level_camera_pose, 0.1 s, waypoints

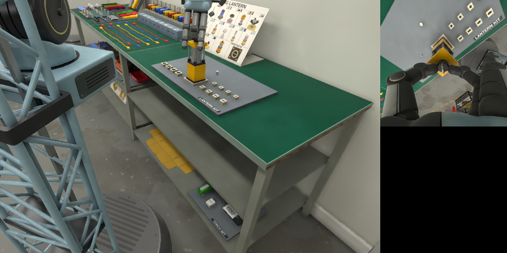R 34 286 986, -1 100 -2, -20 -2 -98, 20, tips 0 -24 159, 30 103 173, 0 19 161, -30 99 175. Camera 1288, 1 60 80, 100 -2 0
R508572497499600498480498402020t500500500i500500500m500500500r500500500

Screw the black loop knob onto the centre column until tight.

R508572497499600498439498420006t500517490i500506496m500474483
